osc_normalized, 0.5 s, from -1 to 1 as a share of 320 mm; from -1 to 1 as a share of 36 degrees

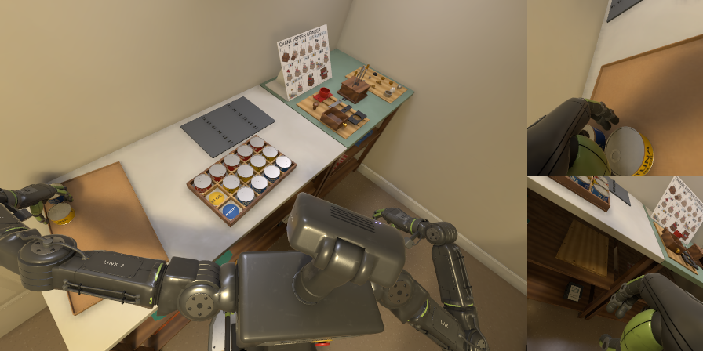R 275 -398 35, 7 5 -100, 92 38 9, 28, tips 15 25 124, 24 68 125, 6 69 125, -10 40 66, -22 39 59. L 346 724 55, -1 1 -100, -93 37 1, 75, tips 15 -2 124, 24 -92 126, 6 -91 125, -10 -41 66, -22 -39 59. Base. Camera -90 165 851, 59 -14 -80, -7 -99 12

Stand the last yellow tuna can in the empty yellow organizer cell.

[0.000, 0.000, 0.000, 0.000, 0.000, 0.000, 0.41, 0.000, 0.000, 0.000, 0.000, 0.000, 0.000, 0.000, 0.000, 0.000, 0.000, 0.000, 0.000, 0.000, 0.000, 0.000, -0.001, 0.000, -0.036, 0.000, 0.000, 0.000, -0.23, 0.001, -0.023, 0.000, 0.000, 0.026, 0.000, 0.000, 0.027, 0.000, 0.000, 0.000, 0.000, 0.000, 0.000, 0.000, 0.000, 0.000, 0.000]
